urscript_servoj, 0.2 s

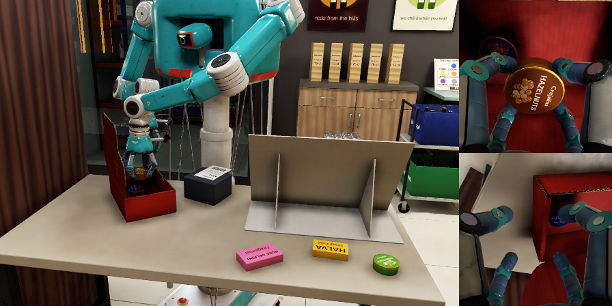R joints 5 26 -54 124 9 -91 47, 266 -126 126, 27 11 -96, 93 23 29, 64, tips 0 -39 123, 39 0 123, 0 39 123, -39 0 123. L joints 60 5 -85 68 61 -68 2, 383 -35 97, 2 -6 -100, -24 97 -6, 51, tips 0 32 123, 33 0 123, 0 -33 123, -31 0 123. Torso joints 637. Base. Camera 1193 794 535, -81 -50 -31, -53 85 1
servoj([0.0936, 0.4591, -0.9439, 2.1600, 0.1573, -1.5885, 0.8240]) # right
rq_move(126) # right
set_thumb([0.000, -0.039, 0.123]) # right
set_index([0.039, 0.000, 0.123]) # right
set_middle([0.000, 0.039, 0.123]) # right
set_ring([-0.039, 0.000, 0.123]) # right
servoj([1.0389, 0.0916, -1.4841, 1.1824, 1.0614, -1.1945, 0.0426]) # left
rq_move(152) # left
set_thumb([0.000, 0.032, 0.123]) # left
set_index([0.033, 0.000, 0.123]) # left
set_middle([0.000, -0.033, 0.123]) # left
set_ring([-0.031, 0.000, 0.123]) # left
set_torso([0.637])
set_base([0.000, 0.000, 0.0000])

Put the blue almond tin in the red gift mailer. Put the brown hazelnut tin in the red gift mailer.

set_thumb([0.000, -0.038, 0.123]) # right
set_middle([0.000, 0.038, 0.123]) # right
servoj([0.9855, 0.0302, -1.5045, 1.0332, 1.0419, -1.1202, -0.0279]) # left
rq_move(182) # left
set_thumb([0.000, 0.019, 0.119]) # left
set_index([0.015, 0.000, 0.118]) # left
set_middle([0.002, -0.015, 0.118]) # left
set_ring([-0.015, 0.000, 0.117]) # left
set_base([0.000, 0.000, -0.0002])
